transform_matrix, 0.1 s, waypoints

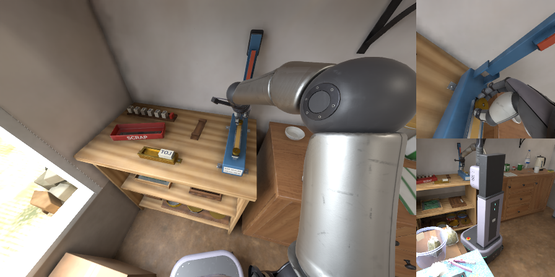R 593 -203 897, 1 0 -100, 73 -68 0, 19, tips 11 23 104, 20 52 105, 6 58 105, -9 36 47. Base. Head -7 46. Camera 133 -9 1282, 69 -9 -72, -12 -99 0
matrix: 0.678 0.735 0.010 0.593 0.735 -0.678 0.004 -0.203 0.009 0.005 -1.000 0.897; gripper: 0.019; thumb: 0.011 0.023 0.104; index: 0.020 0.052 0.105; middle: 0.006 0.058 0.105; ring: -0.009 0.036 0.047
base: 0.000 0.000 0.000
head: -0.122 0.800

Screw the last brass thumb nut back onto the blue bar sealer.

matrix: 0.751 0.661 0.001 0.591 0.661 -0.751 0.004 -0.205 0.004 -0.002 -1.000 0.897; gripper: 0.005; thumb: 0.017 0.034 0.101; index: 0.019 0.048 0.104; middle: 0.005 0.050 0.102
head: -0.124 0.799
